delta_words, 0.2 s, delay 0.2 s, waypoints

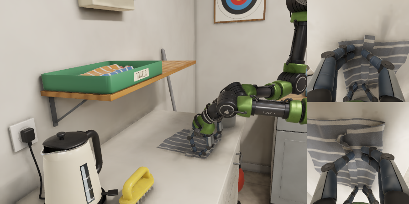R 231 461 1061, -17 98 9, 89 19 -42, 15, tips 0 -17 145, 12 15 147, -12 15 147. L 159 461 919, -16 98 11, -80 -19 56, 15, tips 0 16 146, 12 -15 146, -12 -15 147. Base. Camera 482, -1 26 96, 100 5 0

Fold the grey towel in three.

R right 2 near 1 tipaway 0 open 1t500500500i500501500m500503500 L right 4 down 2 near 1 tipaway 0 open 2t500500500i500495502m500499500 B500500500
